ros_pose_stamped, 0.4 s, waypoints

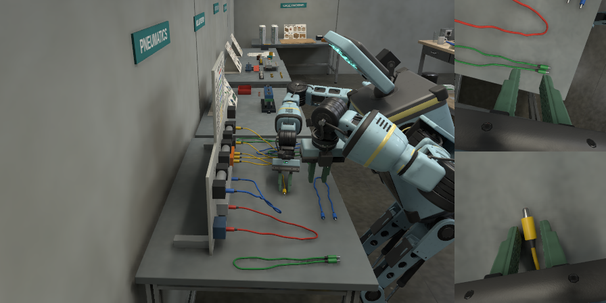R 454 21 15, 6 50 -86, 99 -12 0, 25. L 407 416 278, 2 -25 -97, -100 -5 -1, 26. Base. Camera 595 1331 761, 6 -91 -40, -100 -6 -2
right_pose: {position: {x: 0.4545, y: 0.0206, z: 0.0155}, orientation: {x: -0.721, y: -0.642, z: -0.197, w: 0.173}}
right_gripper: {position: 0.0253}
left_pose: {position: {x: 0.4071, y: 0.4160, z: 0.2781}, orientation: {x: 0.719, y: -0.683, z: 0.095, w: 0.084}}
left_gripper: {position: 0.0256}
base: {forward: 0.0000, left: 0.0000, turn_left: 0.000}

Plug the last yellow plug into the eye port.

right_pose: {position: {x: 0.4545, y: 0.0205, z: 0.0147}, orientation: {x: -0.721, y: -0.642, z: -0.197, w: 0.172}}
right_gripper: {position: 0.0000}
left_pose: {position: {x: 0.4071, y: 0.4159, z: 0.2773}, orientation: {x: 0.719, y: -0.683, z: 0.095, w: 0.085}}
